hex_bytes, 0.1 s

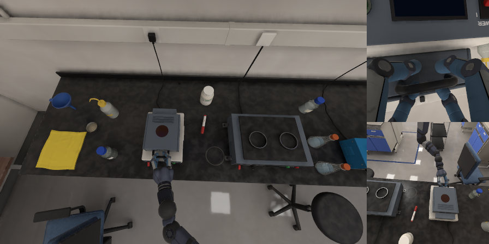R -119 743 92, -22 44 87, -68 -71 18, 33, tips 0 -24 146, 24 0 146, 0 25 146, -24 0 146. Base. Camera 885, 0 93 36, 100 0 0

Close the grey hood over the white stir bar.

7FE8097B3800800800DD38007EE80B81180080B8008008007EF80080B800800800
